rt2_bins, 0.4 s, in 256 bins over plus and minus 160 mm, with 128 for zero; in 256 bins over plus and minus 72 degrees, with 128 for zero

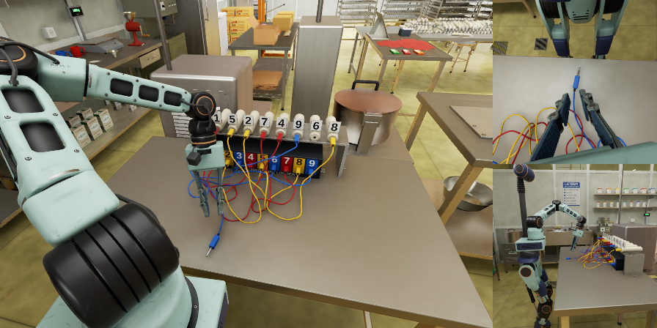R 354 -6 949, -33 -11 -94, -26 97 -2, 25. Base. Camera -110 -181 1465, 79 13 -60, 14 -99 -3

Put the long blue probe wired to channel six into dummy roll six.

0 102 121 114 128 128 86 209 128 128 128
